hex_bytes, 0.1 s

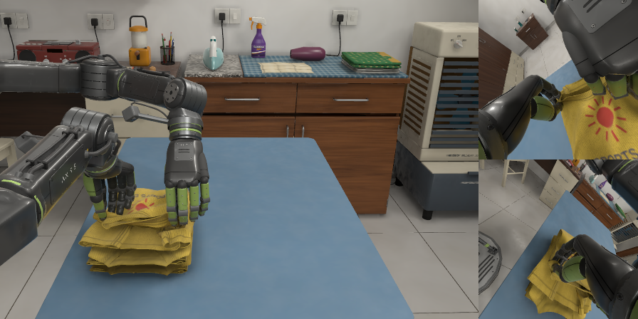R -242 429 794, -1 100 2, -3 -2 100, 1, tips 17 42 122, 21 59 125, 5 58 125, -12 54 122, -27 55 110. L -106 430 789, -1 100 0, -8 0 100, 0, tips 16 -48 121, 22 -60 126, 4 -58 125, -12 -53 122, -28 -55 109. Base. Camera 517, 1 37 93, 100 -2 0

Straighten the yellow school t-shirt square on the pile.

7FC7F97FD800800800FFF800800800800800800800800800800800800800800800800800800800800800FFF800800800800800800800800800800800800800800800800800800
